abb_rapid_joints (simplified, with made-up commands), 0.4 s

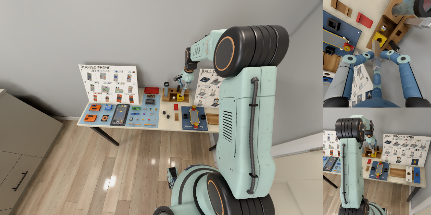R joints 2 34 86 0 47 8, 575 -24 179, 10 -1 -100, 98 -16 10, 20, tips 0 -18 147, 16 9 147, -16 9 147. Torso joints 286. Base. Camera 41 202 744, 54 -6 -84, -11 -99 0
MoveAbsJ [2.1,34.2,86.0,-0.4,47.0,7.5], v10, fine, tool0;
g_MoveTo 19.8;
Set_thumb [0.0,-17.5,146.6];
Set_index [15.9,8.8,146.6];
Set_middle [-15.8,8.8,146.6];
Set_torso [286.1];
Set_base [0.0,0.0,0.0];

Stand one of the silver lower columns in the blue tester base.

MoveAbsJ [11.5,23.0,107.8,3.1,37.5,-4.0], v400, fine, tool0;
g_MoveTo 4.9;
Set_thumb [0.0,-11.8,144.4];
Set_index [6.9,4.0,142.5];
Set_middle [-6.9,4.1,142.6];
Set_base [0.1,0.1,0.0];
